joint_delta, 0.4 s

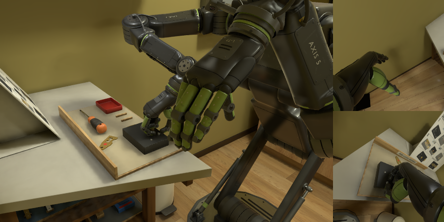R joints 84 31 -107 124 -139 92 -63, 416 -100 33, 0 1 -100, 95 -30 -1, 4, tips 18 33 106, 18 61 108, 6 44 71, -10 42 62, -21 40 57. L joints 63 22 -18 98 31 -115 22, 558 226 265, 0 0 -100, -100 0 0, 96, tips 15 12 123, 21 -106 124, 4 -106 125, -13 -107 122, -28 -104 102. Torso joints 398. Base. Camera 833 482 470, -55 -71 -44, -80 60 2

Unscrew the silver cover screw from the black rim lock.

R522389490402674623788501t500500500i500500500m500500503r500500503l500500503 L496500500503499501501500 T502 B500500500
